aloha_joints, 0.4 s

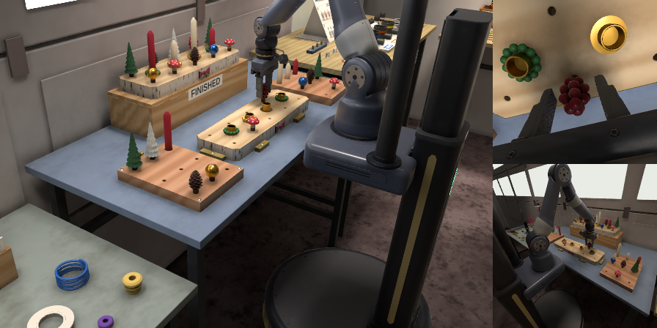R joints 17 36 100 0 44 -16, 443 -118 80, 0 0 -100, 2 100 0, 50. Torso joints 522. Base. Camera -281 1282 680, 42 -76 -49, -86 -50 4
[0.300, 0.634, 1.750, -0.003, 0.762, -0.280, 0.45, 0.522, 0.000, 0.000, 0.000]

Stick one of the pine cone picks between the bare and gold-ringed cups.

[0.343, 0.531, 1.713, 0.002, 0.898, -0.359, 0.45, 0.522, 0.000, 0.000, 0.000]
